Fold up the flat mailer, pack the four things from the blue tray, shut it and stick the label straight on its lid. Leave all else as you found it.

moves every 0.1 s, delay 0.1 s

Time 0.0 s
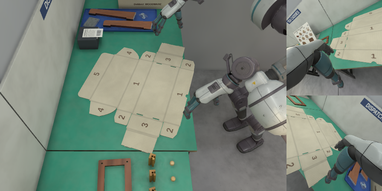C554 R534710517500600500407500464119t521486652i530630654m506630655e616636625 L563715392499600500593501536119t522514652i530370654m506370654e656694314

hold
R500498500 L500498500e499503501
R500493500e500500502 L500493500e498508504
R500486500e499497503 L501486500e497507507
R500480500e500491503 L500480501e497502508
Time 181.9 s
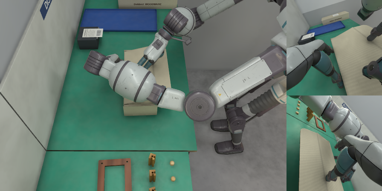C554 R502711444462592502445479419118t521491652i530630653m506630655e573725555 L471730452529596501509499400119t521514651i531371654m506370655e555696382

Rt503501501 Lt500500501
Lt500498502
Li500498499
Rt503500500 Li499499499
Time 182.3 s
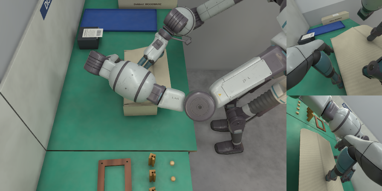C554 R502711444462592502446479419118t522491653i530630653m506630655e572725555 L471730452529596501509499400119t521514652i530369653m506370655e555696382

hold
hold
Li500497499
Li501497499
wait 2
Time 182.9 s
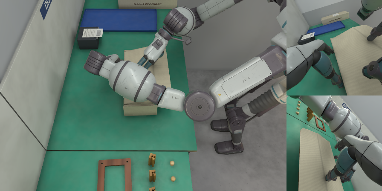C554 R502711444462592502446479419118t522491652i530630653m506630655e573725556 L471730452529596501509498400119t521514652i530372654m506370655e555696382

hold
hold
Li500497499
Li500496499
hold
Li500499500
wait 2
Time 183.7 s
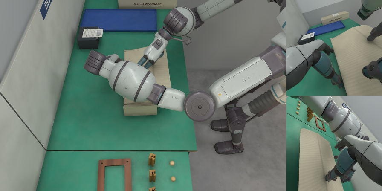C554 R502711444462592502446479419118t522491652i530630653m506630655e573725556 L471730452529596501509498400119t521514652i530369653m506370655e555696382

hold
R506497503492498499500t503500500
R512493506484495497500
R514492510480493497500
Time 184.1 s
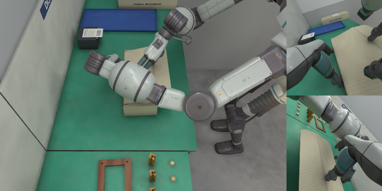C554 R503711444463593497447476419118t523492652i530630653m506630655e574726557 L471730452529596501509499400119t521514652i530372654m506370655e555696382

R513492510480493497500t501501500
R513494509480493496500t500501500
R513494508480493496500
R513494508480493496500t499499499
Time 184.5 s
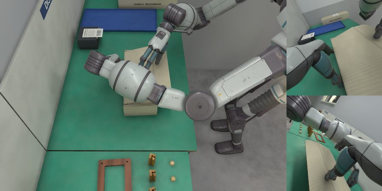C554 R510707447470589467453456424117t525493653i530630653m506630655e586731567 L471730452529596501509498400119t521514652i530372654m506370655e555696382

R513494508481493496500t498499499
R512494508481493496500
R511496508481493496500t501499500
R509501507484497496500t500499500
